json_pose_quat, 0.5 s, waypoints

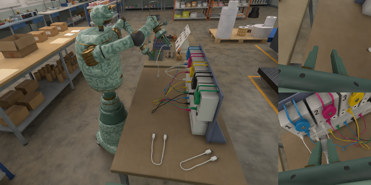R 529 99 1259, 64 -20 -74, -28 -96 1, 15. L 371 402 1019, 66 0 -75, 0 -100 -1, 32. Base. Camera 526 -1124 1674, -17 80 -58, 98 17 -5
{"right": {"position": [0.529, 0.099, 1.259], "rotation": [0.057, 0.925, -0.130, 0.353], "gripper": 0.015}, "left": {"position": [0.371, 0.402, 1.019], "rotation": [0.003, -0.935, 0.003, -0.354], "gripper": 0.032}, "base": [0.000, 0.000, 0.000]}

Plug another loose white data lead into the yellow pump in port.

{"right": {"position": [0.440, 0.061, 1.085], "rotation": [0.038, 0.929, -0.085, 0.359], "gripper": 0.000}, "left": {"position": [0.371, 0.401, 1.019]}}
